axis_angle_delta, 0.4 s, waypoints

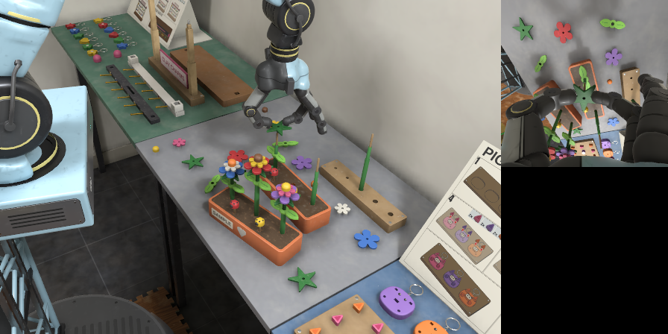R 582 147 171, -2 2 -100, 100 -2 -2, 24, tips 0 -26 158, 30 101 173, 0 22 160, -30 100 173. Camera 276 -736 794, 21 75 -63, 97 -25 2

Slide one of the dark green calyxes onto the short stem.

position: 0.1 0.5 -0.8; rotation: 0.83 0.22 -0.52 0.5; gripper: 0.9; thumb: 0.0 0.4 -0.2; index: 0.0 0.0 0.0; middle: 0.0 -0.5 -0.2; ring: 0.0 0.0 0.0
